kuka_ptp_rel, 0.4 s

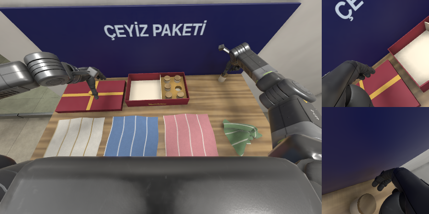R joints 67 38 -67 47 38 -64 64, 646 -461 82, -1 0 -100, 67 -74 -1, 62, tips 15 8 124, 24 85 126, 6 85 126, -10 40 66, -21 39 59. L joints 113 77 -117 132 57 -63 64, 401 292 212, 0 0 -100, -100 0 0, 96, tips 15 12 123, 21 -106 124, 4 -106 125, -13 -107 122, -28 -104 102. Torso joints 340. Base. Head 0 60. Camera 65 0 614, 49 0 -87, 0 -100 0

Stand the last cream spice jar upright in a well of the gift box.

R: PTP_REL {A1 -1.36, A2 -1.33, A3 0.10, A4 -2.62, A5 -0.66, A6 2.42, A7 0.17}
R: GRIP(62.2)
L: PTP_REL {A1 0.01, A2 0.03, A3 0.00, A4 0.05, A5 -0.02, A6 -0.02, A7 0.01}
